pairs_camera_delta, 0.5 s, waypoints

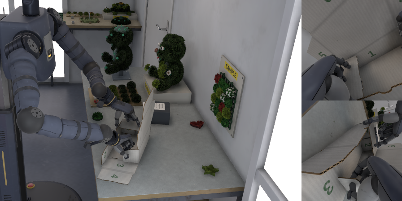R -95 245 1746, 50 79 35, 8 -44 89, 0, tips 14 37 106, 19 51 106, 6 45 59, -10 43 56, -22 42 51. L -107 121 1895, 15 89 43, -99 10 14, 63, tips 15 6 124, 15 -99 125, 6 -44 74, -10 -40 66, -22 -39 60. Base. Camera 1038, 7 -89 -45

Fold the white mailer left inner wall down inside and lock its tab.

R: position x=-6 y=+17 z=+10 rotation rx=+0.2 ry=-1.2 rz=+1.2 grip=+1 thumb thumb_x=+6 thumb_y=+22 thumb_z=-14 index index_x=+4 index_y=-15 index_z=-12 middle middle_x=+0 middle_y=-1 middle_z=+4 ring ring_x=+0 ring_y=+0 ring_z=+0 little little_x=+0 little_y=+0 little_z=+1 | L: position x=+7 y=+21 z=+17 rotation rx=+1.1 ry=-6.4 rz=+14.2 grip=-13 thumb thumb_x=+0 thumb_y=-7 thumb_z=+1 index index_x=+0 index_y=+4 index_z=+2 middle middle_x=+0 middle_y=+0 middle_z=+0 ring ring_x=+0 ring_y=+0 ring_z=+0 little little_x=+0 little_y=+0 little_z=+0 | base forward=+0 left=+0 turn_left=+0.0
